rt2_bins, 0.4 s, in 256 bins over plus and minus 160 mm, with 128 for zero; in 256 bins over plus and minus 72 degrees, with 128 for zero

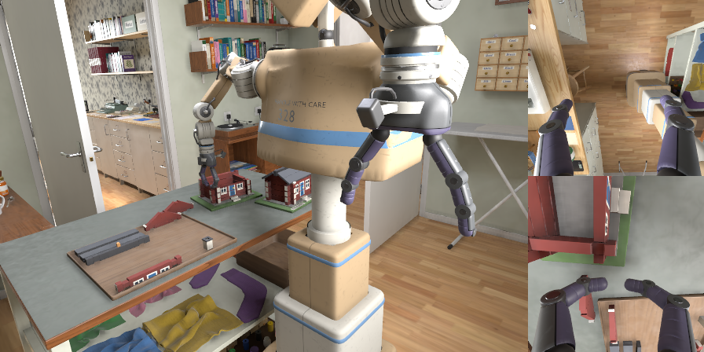R -13 -594 98, 2 -1 -100, 11 99 0, 22, tips 0 -19 130, 0 19 130. L 408 391 398, 0 0 -100, 0 -100 0, 126, tips 0 75 146, 0 -74 147. Base. Camera 809 569 575, -67 -68 -30, -70 71 -5

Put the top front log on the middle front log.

0 191 171 120 129 128 130 211 128 128 128 128 128 128 128 128 128 128 128 128 0 128 128 128 128 128 128 128 128 128
